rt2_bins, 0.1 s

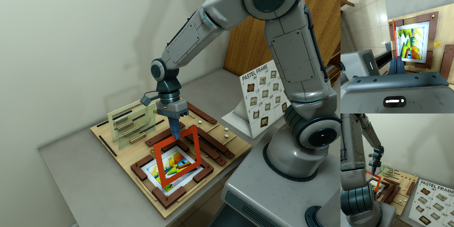R 383 186 203, -40 14 -91, 90 -12 -42, 1. Base. Camera 61 612 731, 49 -60 -63, -75 -66 4

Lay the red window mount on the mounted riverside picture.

0 127 128 125 128 130 128 255 128 128 128
